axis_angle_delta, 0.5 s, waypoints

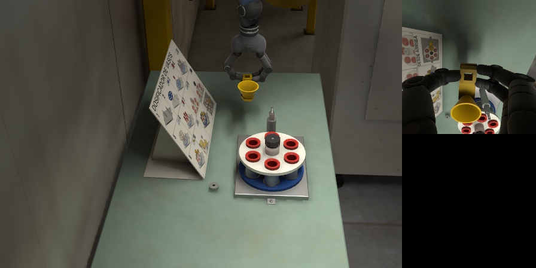R 727 -418 977, 1 0 -100, -99 -13 -1, 26, tips 0 -26 158, 15 23 160, -15 23 160. Base. Camera 567 1258 2009, 15 -79 -60, -99 -17 -3

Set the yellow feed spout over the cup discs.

position: -8.8 13.5 2.6; rotation: 0.21 0.30 -0.93 2.6; gripper: 1.1; thumb: 0.0 1.1 -0.5; index: 0.0 -1.0 -0.4; middle: 0.0 -1.1 -0.5
base: 0.0 0.0 0.0
